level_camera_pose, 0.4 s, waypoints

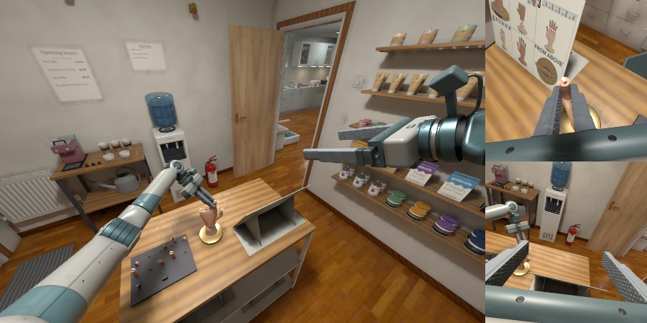R 211 171 366, -46 41 79, 83 -12 54, 128. L -149 609 589, 66 74 -13, -21 1 -98, 17. Base. Camera 841, 0 52 86, 100 0 0
R553543342454541579583488554128 L463652397566574487479501402017 B500500500

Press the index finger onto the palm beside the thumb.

L462654397566574487479501402000
